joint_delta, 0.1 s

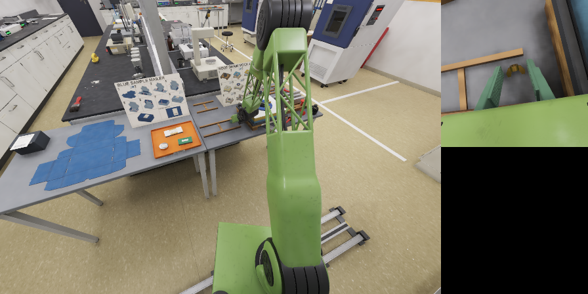R joints -8 45 118 147 26 -166, 894 180 10, 57 32 -75, 49 -87 0, 46. Torso joints 586. Base. Head 5 49. Camera 18 202 704, 66 6 -75, 9 -100 0

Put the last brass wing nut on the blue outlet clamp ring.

R500503500503502497500 B500500500
